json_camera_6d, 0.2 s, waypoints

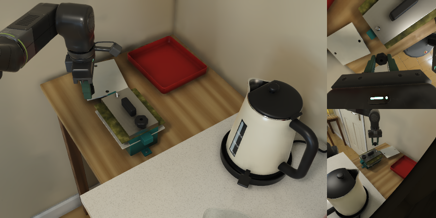R -209 -54 1022, -3 68 73, 5 73 -68, 33. Camera 838, 3 -68 -73
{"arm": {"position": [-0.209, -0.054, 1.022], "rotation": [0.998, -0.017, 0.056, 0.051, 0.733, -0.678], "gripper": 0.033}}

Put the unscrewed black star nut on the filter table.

{"arm": {"position": [-0.242, 0.007, 1.085], "rotation": [0.572, 0.609, -0.549, -0.819, 0.402, -0.408], "gripper": 0.025}}
